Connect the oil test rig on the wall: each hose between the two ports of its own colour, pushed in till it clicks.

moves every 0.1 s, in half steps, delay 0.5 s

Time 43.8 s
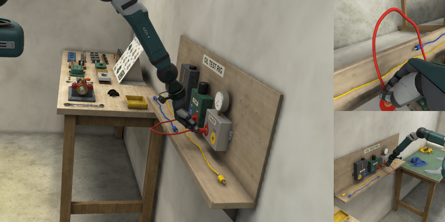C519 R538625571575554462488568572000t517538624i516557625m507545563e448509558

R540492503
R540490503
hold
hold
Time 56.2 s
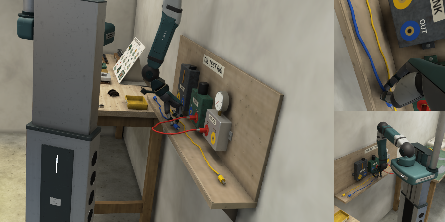C519 R521640620516588455587509548000t515538624i517557626m506544567e501501626

R498494499482470510500
R498494499482470510500
R497494498482470510500
R494494499484470511500
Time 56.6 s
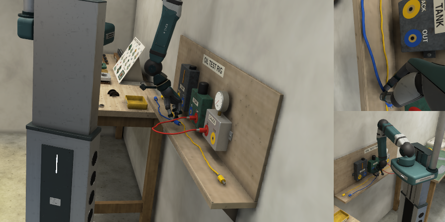C519 R521635620518583447576523561000t515537625i517557626m506544564e500495627

R494492499484470511500
R497490498484470511500
R495490497484470511500
R493490496484470511500
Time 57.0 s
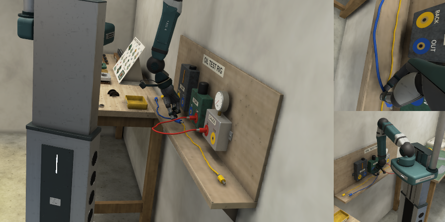C519 R520634620524577441558538572000t515537625i516556626m506545563e499492628

R493490496486470512500
R493488496486468512500
R493488496487468511500
R493486496487468511500
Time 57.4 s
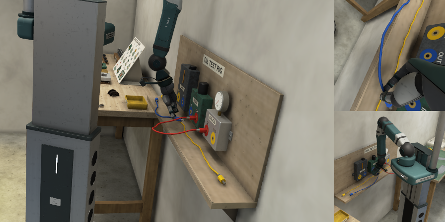C519 R520632619531572438538551577000t515537625i516556626m506545563e498490629

R494486494487468511500
R496486495488468512500
R498488496488468512500
R502488497491470511500
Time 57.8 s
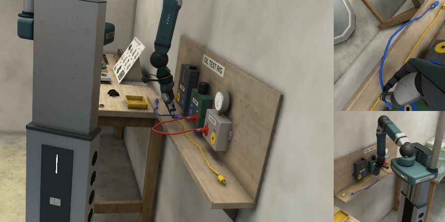C519 R519630619540568438514562577000t515537625i516556626m506545563e497486629

R504490498492474509500
R505494499493478508500
R505498499496484507500
R507498500497490505500
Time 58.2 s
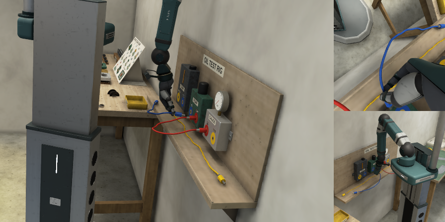C519 R518627618549566443491569572000t515537625i516556626m506545563e495483629

hold
hold
hold
hold
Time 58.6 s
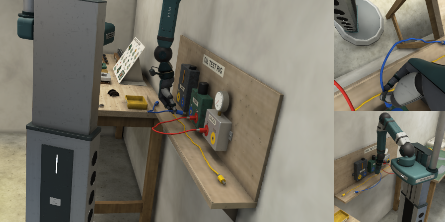C519 R519625618555566449472572564000t515537625i516556626m506545563e494480629

hold
R500500500499498497500
R502500501499498495500
R504500500499498490500
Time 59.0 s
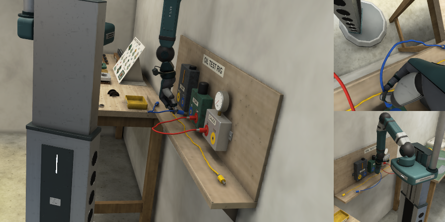C519 R520625618556567451468572562000t515537625i516556626m506545563e493480629

R504500500497496489500
R506500501497496489500
R506500501499496490500
R508500502498498492500
R510500503499498495500
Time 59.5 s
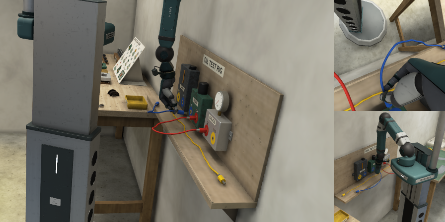C519 R520625618558566451469573561000t515537625i516556626m506545563e493480629

R510500503
R508500502501500498500
R506500501
R506500501
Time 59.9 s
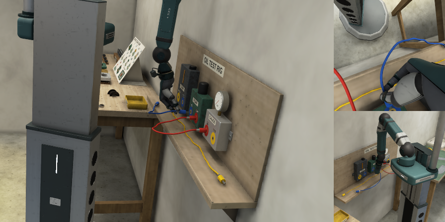C519 R521624618564560452473576559000t515537625i516556626m506545563e494482629

R506500501
R506500501
hold
Rt501512496i502487495
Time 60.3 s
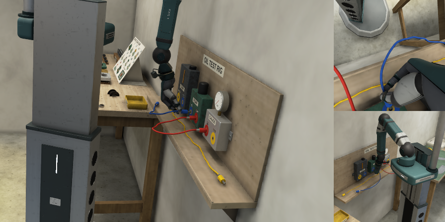C519 R523624619566558452475577559000t515537625i516556626m506545563e495482629

Rt501514495i502485494
Rt501516495i502483494
R504500500t502519493i504481492
R510498503t502521492i504479491
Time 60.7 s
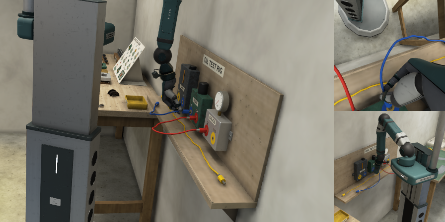C519 R525624619566558452475576559000t515537625i516556626m506545563e495483629

R513498505
R513498505
R519498504
R521498503500500500500
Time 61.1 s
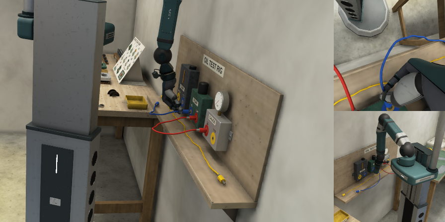C519 R525624619566559452475576559000t515537625i516556626m506545563e495483629

R524496503
R527496505
R530498504
R532498505
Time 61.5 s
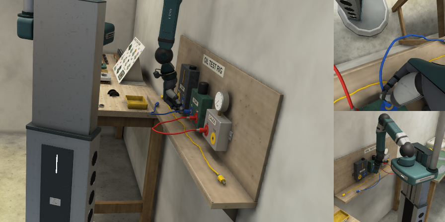C519 R526624620566559453475576560000t516538625i516556626m506545563e495482630

R535496504
R531498502
R531496500
hold
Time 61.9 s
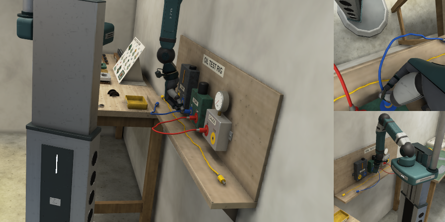C519 R527624620565560453474576560000t519538625i516556626m506545563e494482630

hold
R511502497
R496504495500502496500t496512495i502484494m500500502
R492502498502504497500t496501499i501496498m500500504
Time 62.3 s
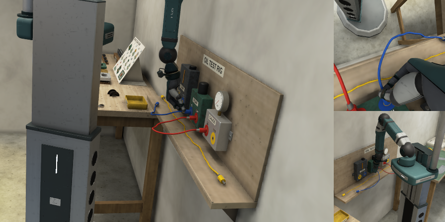C519 R529624620564560453473575560000t521539624i516556626m506545563e494482631

R489498503502506497500t496493500i499505499m500498508
R485494510507512497500t497493500i500506500m500499508
R480490518509518496500t498493500i499506500m500500506
R479490527516528493500t499497500i499503500m500500502
